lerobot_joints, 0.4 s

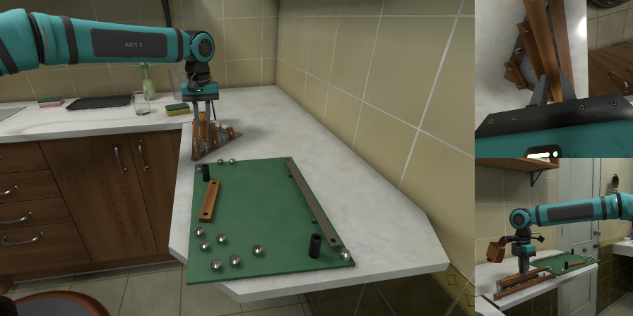R joints -13 9 88 0 83 -54, 730 155 972, 0 1 -100, -92 39 0, 23. Camera 424 -580 1270, 44 75 -49, 85 -52 -3
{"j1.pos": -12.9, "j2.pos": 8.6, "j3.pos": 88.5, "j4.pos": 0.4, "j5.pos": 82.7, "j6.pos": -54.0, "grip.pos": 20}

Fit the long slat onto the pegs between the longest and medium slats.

{"j1.pos": -12.7, "j2.pos": 8.7, "j3.pos": 88.5, "j4.pos": 0.4, "j5.pos": 82.7, "j6.pos": -54.2, "grip.pos": 0}
